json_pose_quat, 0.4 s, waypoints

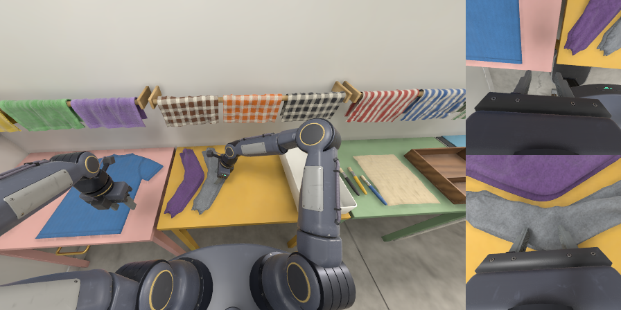R 495 56 21, 2 42 -91, 100 -5 0, 59. L 290 360 172, -1 0 -100, 0 -100 0, 48. Base. Head -3 49. Camera 50 -3 691, 66 -3 -75, -5 -100 0
{"right": {"position": [0.495, 0.056, 0.021], "rotation": [0.149, -0.707, -0.674, -0.156], "gripper": 0.059}, "left": {"position": [0.290, 0.360, 0.172], "rotation": [0.002, -1.000, 0.000, 0.004], "gripper": 0.048}, "base": [0.000, 0.000, 0.000], "head": [-0.052, 0.849]}

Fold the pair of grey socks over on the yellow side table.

{"right": {"position": [0.496, 0.059, 0.015], "gripper": 0.049}, "head": [-0.054, 0.849]}
